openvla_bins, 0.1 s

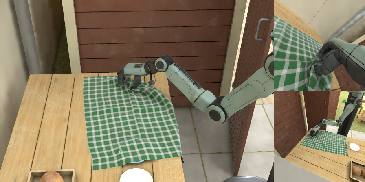R -49 -33 1964, -26 61 75, -90 -44 4, 45, tips 20 24 149, 27 89 150, 5 88 150, -16 89 145. Camera 1225, 0 -78 -62

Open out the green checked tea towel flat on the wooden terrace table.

134 124 133 130 129 127 106 128 128 128 128 128 128 128 128 128 128 128 128
